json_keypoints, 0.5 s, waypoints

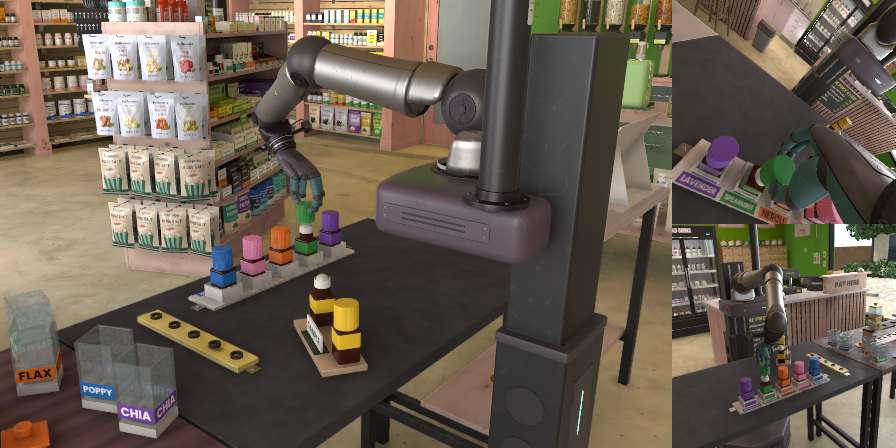R 578 -147 154, 0 0 -100, -100 7 0, 36, tips 15 21 124, 23 72 125, 6 72 125, -10 43 56, -22 42 51. Base. Camera -442 946 582, 62 -73 -30, -76 -65 0
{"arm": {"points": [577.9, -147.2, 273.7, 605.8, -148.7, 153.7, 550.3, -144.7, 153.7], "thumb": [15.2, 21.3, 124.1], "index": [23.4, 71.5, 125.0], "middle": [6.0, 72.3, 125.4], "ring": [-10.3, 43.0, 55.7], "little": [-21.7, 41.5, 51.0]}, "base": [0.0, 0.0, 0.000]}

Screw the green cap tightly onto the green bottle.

{"arm": {"points": [576.9, -148.7, 272.4, 597.5, -149.9, 152.4, 556.7, -146.9, 152.3], "thumb": [15.3, 32.1, 122.1], "index": [23.3, 66.5, 124.3], "middle": [5.9, 65.9, 123.2], "ring": [-10.5, 43.3, 55.4], "little": [-21.2, 41.5, 51.1]}, "base": [-0.1, 0.0, 0.000]}
